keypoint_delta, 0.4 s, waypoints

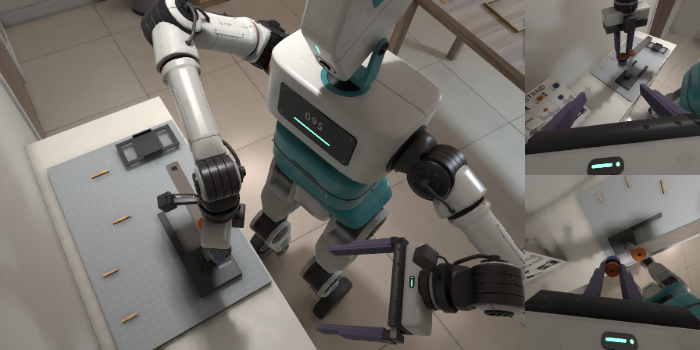R -38 805 344, -1 100 0, 5 0 100, 32. L 163 716 233, -71 67 20, 23 -5 97, 128. Base. Camera 1095, 5 84 54, 100 -6 0

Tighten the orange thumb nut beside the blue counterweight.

R499501499501500483504500519 L500500500 B500500500
